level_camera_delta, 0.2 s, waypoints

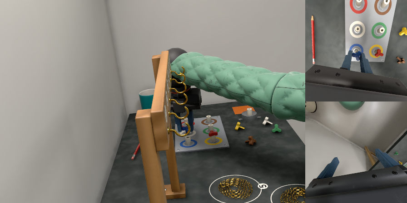R 654 233 1065, 0 100 0, -75 0 -66, 110. L 36 436 994, 3 99 17, 97 1 -24, 24. Camera 499, -5 32 94, 99 15 0

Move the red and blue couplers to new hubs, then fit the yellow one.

R500500500500500500500 L501502500500500500476
